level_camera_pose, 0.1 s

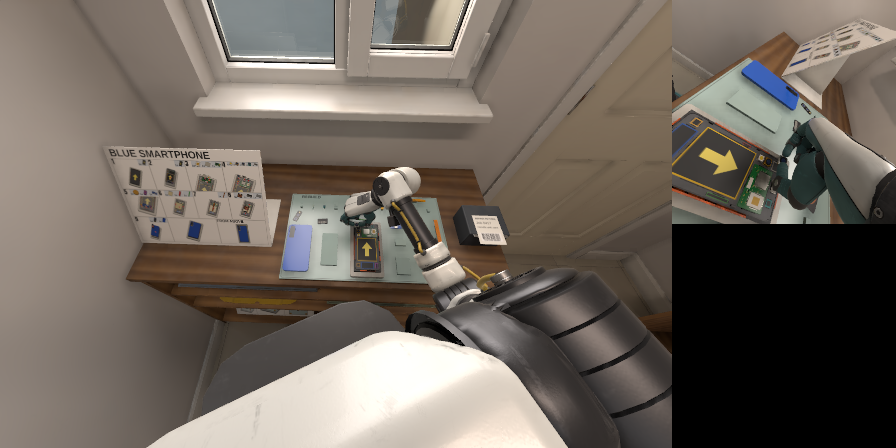R 67 663 413, 1 100 0, -100 1 9, 3, tips 18 33 106, 18 58 108, 6 44 68, -10 41 61, -22 40 55. Base. Camera 708, 0 85 53, 100 0 0
R517666353501600500400501509003t500500500i500500500m500500500r500500500l500500500 B500500500

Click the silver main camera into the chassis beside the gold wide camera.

R518667353501600500401501511000t500502499i500497499l501500500
